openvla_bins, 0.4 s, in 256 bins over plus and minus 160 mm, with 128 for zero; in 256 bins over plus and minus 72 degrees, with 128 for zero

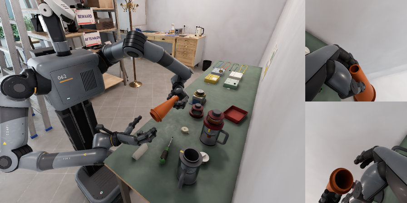R -30 103 620, 72 -62 30, 66 47 -59, 84, tips 17 -4 124, 28 97 125, 6 97 125, -13 40 66. L 97 -1 659, -68 39 -62, -69 -61 38, 26, tips 18 -25 123, 25 -67 125, 6 -68 124, -14 -42 57. Camera 686, 0 -83 -56

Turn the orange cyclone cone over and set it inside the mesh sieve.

139 119 126 129 129 129 203 128 132 128 128 125 128 128 124 128 128 128 128 128 128 128 128 128 128 32 128 128 128 128 128 128 128 128 128 128 128 128
